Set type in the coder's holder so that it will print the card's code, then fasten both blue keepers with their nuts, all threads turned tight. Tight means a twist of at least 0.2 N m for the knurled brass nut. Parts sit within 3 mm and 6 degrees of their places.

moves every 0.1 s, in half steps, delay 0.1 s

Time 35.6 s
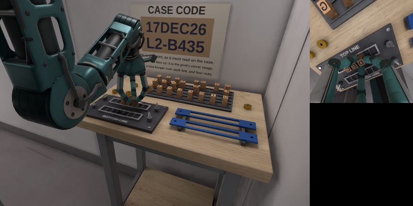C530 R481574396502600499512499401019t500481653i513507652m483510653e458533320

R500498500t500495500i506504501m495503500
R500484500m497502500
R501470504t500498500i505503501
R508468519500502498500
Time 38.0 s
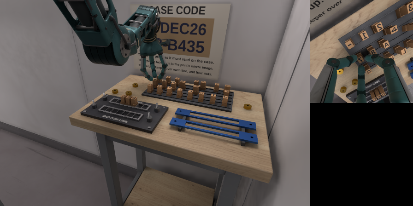C530 R499572439514599494511492401026t500479653i518510653m482511653e472522362

R498518500t500504500i497498500m503498500
R500510500t500506500i495497500m505497500
R500504500t500506500
R500500500500502500500t500501499i495497499m501499499
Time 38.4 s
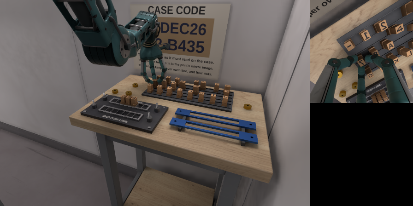C530 R499575439514599494511492401020t500482653i515509653m483510653e472522362

Rt500504498m504497498
Rt500507496i494496496m509495495
Rt500509496i493496496m511494495
hold
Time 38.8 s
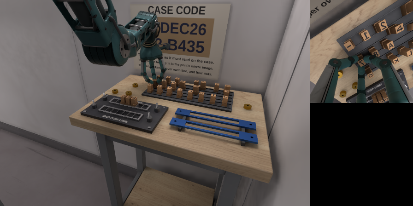C530 R499575439514599494510492401017t500483653i513507652m484509653e472522362

Rt500508497
hold
hold
R500486500
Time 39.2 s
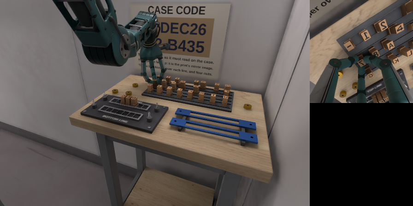C530 R499575439514599494510492401017t500483653i513507652m484509653e472522362

R500470500
R500454498
R497446490
R489454464
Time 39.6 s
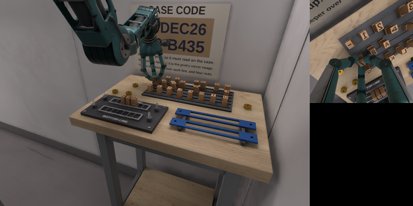C530 R499568438514599494510493401017t500483653i513507652m484509653e472522362

R480474437
R473490414500500502500t500509496i492496496m511492494
R471496399499500504500t500510496i491495496m512492494
R468500393t500511495i491495495m513491493
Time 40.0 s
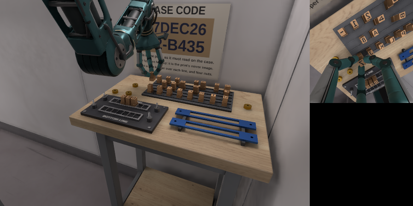C530 R494563424514599495511493401017t500483653i512507652m484509653e468528349

R467502395498500504500m513491493
R469504399498500504500m513491493
R472504408m513491493
R479504431m513491493
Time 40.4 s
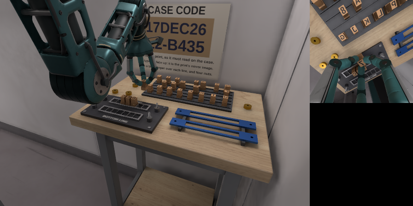C530 R488563402512599495511494401016t500483653i512507652m484509653e462533330

R487504458500500502500m512491493
R494506481t500509496i493496496m511492494
R499506494t500508497i495498498m509493496
Rm509493496
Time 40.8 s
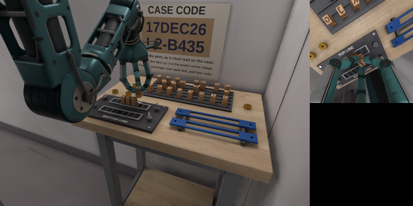C530 R485564394511599495511494401016t500483653i512507652m484509653e460533324

Rm510492495
Rm510492494
Rm510492494
Rm510492494
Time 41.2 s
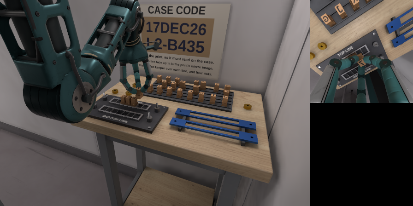C530 R485564394511599495511494401017t500483653i513507652m484509653e460533324

R500504502m509492495
R500510502500500502500m509492495
R500522500m509492495
R500530498m510492495
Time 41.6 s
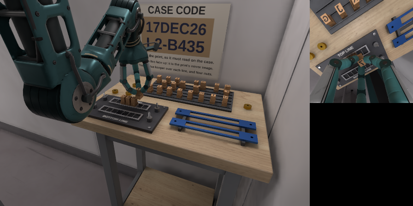C530 R485566394510599495511494401017t500483653i513507652m484509653e460533323

R500536498m510492495
R500534500m510492495
R500526500m510492494
R500516500m510492494
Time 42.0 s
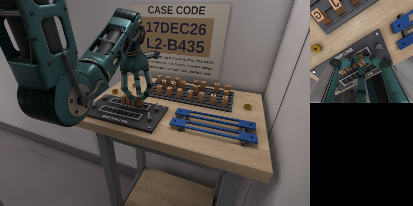C530 R485573394510599494511493401017t500483653i513507652m484509653e459533321

R500508500i495498498m510492495
Rm509492495
Rm509492495
R500500500m510492495
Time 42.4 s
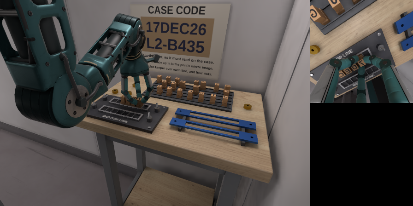C530 R485574394510599495511494401017t500483653i513507652m484509653e459533321

Rt500506497i496498498m507494496
Rt500502499i499499499m503498499
Rt500499500i501500500m499500500
Rt500499500i501501500m499501500
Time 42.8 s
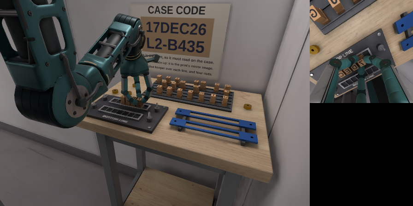C530 R485574394510599495511494401018t500482653i513508652m484510653e459533321

Rt500498500i502501500m498501500
Rt500498500i502501500
R500498500t500494499i506503500m495503499
R500486500t500496499m497502499
